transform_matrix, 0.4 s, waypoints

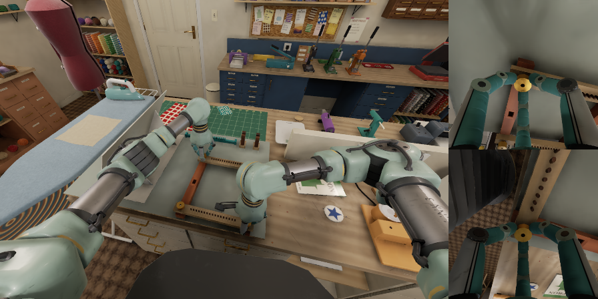R 359 -38 966, 0 0 -100, 95 -32 0, 23, tips 0 -20 146, 17 10 146, -17 10 146. L 640 165 967, -1 0 -100, 61 -80 -1, 23, tips 0 19 146, 17 -10 146, -17 -10 146. Base. Head 7 44. Camera 110 10 1541, 71 8 -70, 11 -99 0
right matrix: 0.315 0.949 -0.002 0.359 0.949 -0.315 -0.002 -0.038 -0.002 -0.002 -1.000 0.966; gripper: 0.023; thumb: 0.000 -0.020 0.146; index: 0.017 0.010 0.146; middle: -0.017 0.010 0.146
left matrix: 0.795 0.606 -0.007 0.640 0.607 -0.795 0.003 0.165 -0.004 -0.007 -1.000 0.967; gripper: 0.023; thumb: 0.000 0.019 0.146; index: 0.017 -0.010 0.146; middle: -0.017 -0.010 0.146
base: 0.000 0.000 0.000
head: 0.114 0.775

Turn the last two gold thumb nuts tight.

right matrix: -0.017 1.000 -0.003 0.358 1.000 0.017 -0.003 -0.038 -0.003 -0.003 -1.000 0.966; gripper: 0.029; thumb: 0.000 -0.024 0.146; index: 0.020 0.011 0.146; middle: -0.020 0.011 0.147
left matrix: 0.549 0.836 -0.004 0.640 0.836 -0.549 0.003 0.166 0.001 -0.005 -1.000 0.967; gripper: 0.029; thumb: 0.000 0.023 0.146; index: 0.020 -0.012 0.147; middle: -0.021 -0.012 0.147
base: 0.000 0.000 -0.001
